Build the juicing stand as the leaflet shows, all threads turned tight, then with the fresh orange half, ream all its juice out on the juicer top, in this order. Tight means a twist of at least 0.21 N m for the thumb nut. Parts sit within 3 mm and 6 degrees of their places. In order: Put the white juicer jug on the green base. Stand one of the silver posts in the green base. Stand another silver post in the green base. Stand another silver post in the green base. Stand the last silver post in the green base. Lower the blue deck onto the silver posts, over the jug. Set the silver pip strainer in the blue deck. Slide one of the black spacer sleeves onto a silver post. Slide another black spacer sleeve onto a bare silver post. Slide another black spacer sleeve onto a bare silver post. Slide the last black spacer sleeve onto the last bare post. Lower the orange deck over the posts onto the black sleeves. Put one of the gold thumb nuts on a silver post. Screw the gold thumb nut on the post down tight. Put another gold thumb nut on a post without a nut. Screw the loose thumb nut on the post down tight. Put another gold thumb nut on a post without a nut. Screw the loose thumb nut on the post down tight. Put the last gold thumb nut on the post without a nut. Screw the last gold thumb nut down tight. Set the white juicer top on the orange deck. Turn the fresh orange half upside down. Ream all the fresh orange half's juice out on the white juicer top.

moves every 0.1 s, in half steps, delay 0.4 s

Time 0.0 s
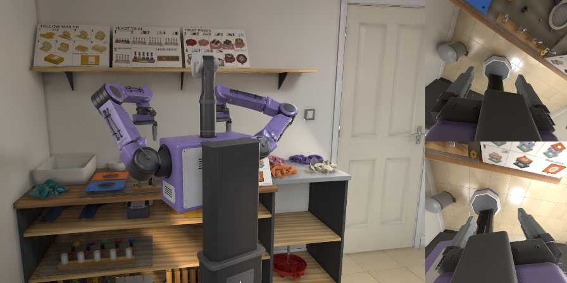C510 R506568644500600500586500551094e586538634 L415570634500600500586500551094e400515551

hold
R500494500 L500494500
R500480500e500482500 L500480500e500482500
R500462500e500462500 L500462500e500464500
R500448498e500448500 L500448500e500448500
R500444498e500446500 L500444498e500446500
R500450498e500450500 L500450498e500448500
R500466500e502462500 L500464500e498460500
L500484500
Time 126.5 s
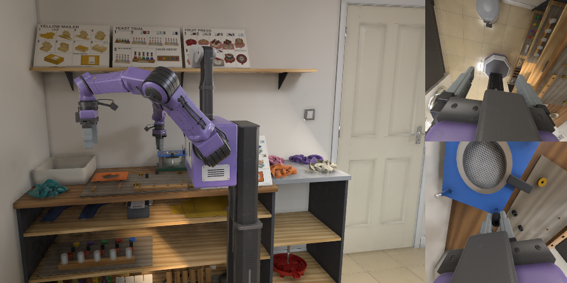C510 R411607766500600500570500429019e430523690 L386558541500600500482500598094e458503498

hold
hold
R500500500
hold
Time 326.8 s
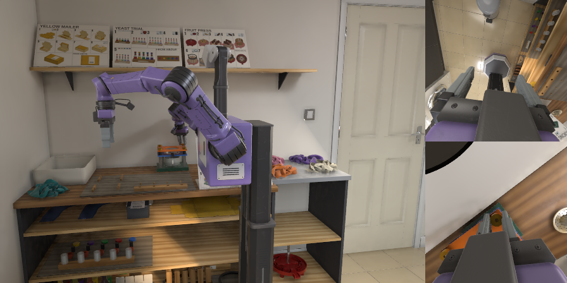C510 R446606804511594532595499468026e449537704 L400558545500600500482500598094e472503502

hold
R500498500
hold
hold
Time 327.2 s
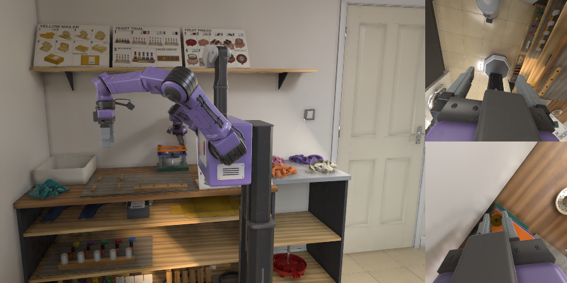C510 R446606804519594529584499446026e450542706 L400558545500600500482500598094e472503502

R500498500500484500511
R500498500500470500500
R498498499500458500500
R500500500500456500500
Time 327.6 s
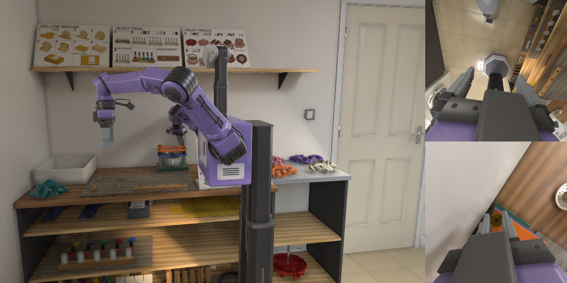C510 R446606804520594527581499441026e451543707 L400558545500600500482500598094e472503502

R497500501502454501500
R500500500500454500500e499478491
R498498499500454500500
R498498499500456500500
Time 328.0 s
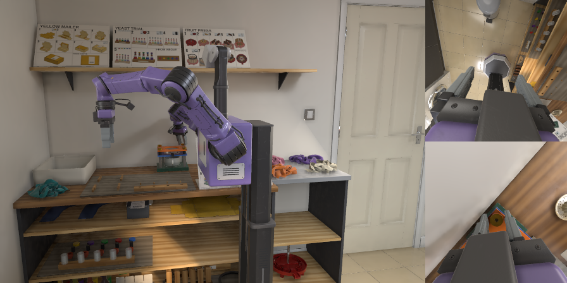C510 R446605804515594530590499457037e450540706 L400558545500600500482500598094e472503502

R498500499500456500500
R498500499500456500500
R500500500500454500500
R500500500500454500500
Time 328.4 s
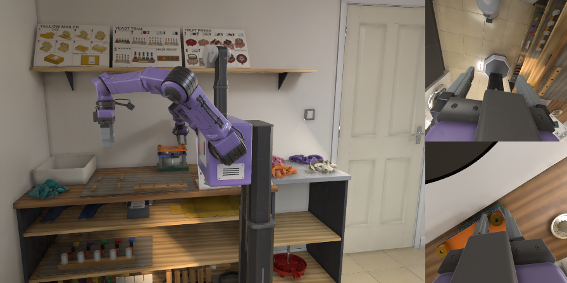C510 R446605804506594534599500484037e449536704 L400558545500600500482500598094e472503502

R498500499500454500500
R498500499500456500500
R498500499500456500500
R498500499500456500500
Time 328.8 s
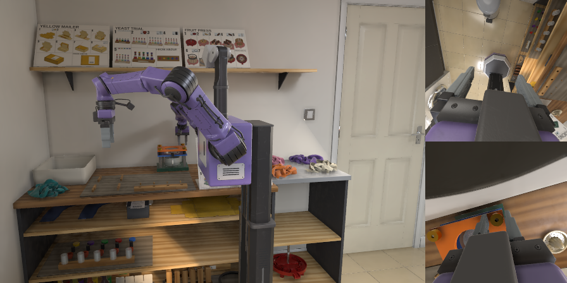C510 R445605804496594534599500512037e452532704 L400558545500600500482500598094e472503502

R498500499500454500500
R499500497500454500500
R499500497500456500500e523504514
R498498499500456500500
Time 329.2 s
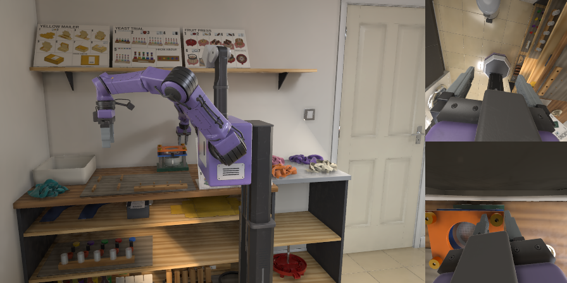C510 R445605804487594532592499538037e457530706 L400558545500600500482500598094e472503502

R498500499500456500500
R500500500500458500500
R501500498499470502500
R501500498500488500483
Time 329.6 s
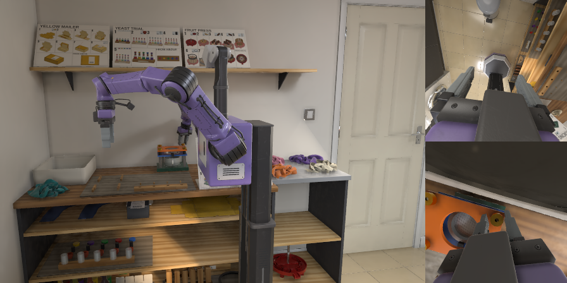C510 R444605804479594527578499562037e462529709 L401558545500600500482500598094e472503502

R500498500500512500500
R500498500500530500500
R500498500500540500500
R502498501500544500500
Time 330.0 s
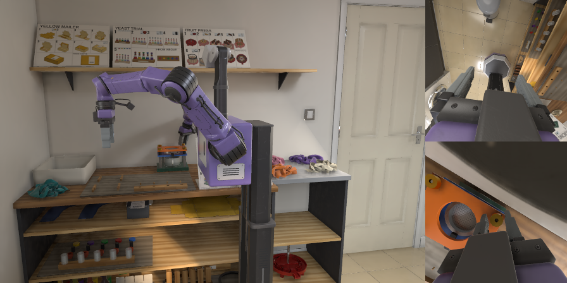C510 R444606804473594521562500579033e466531711 L400558545500600500482500598094e472503502

R502498501500546500500
R502498501500546500500
R502498501500546500500
R502498501500544500500
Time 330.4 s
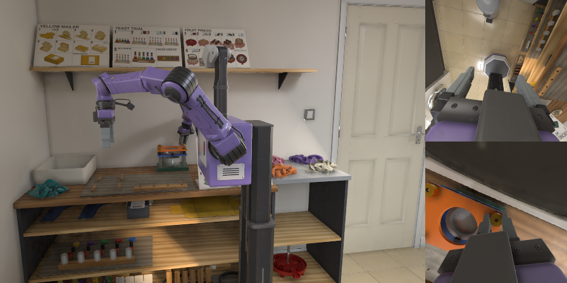C510 R445606804478594526574499567026e464530710 L400558545500600500482500598094e472503502

R502498501500544500500
R502498501500546500500
R502498501500546500500
R503498499502546501500
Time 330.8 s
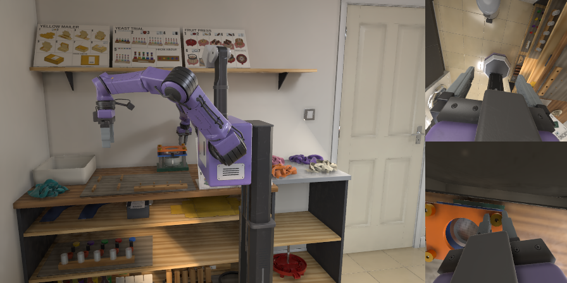C510 R445606804486594531590500543026e459529707 L400558545500600500482500598094e472503502

R503498499502544501500
R503498499500544500500e475522492
R503498499500544500500
R503498499500546500500
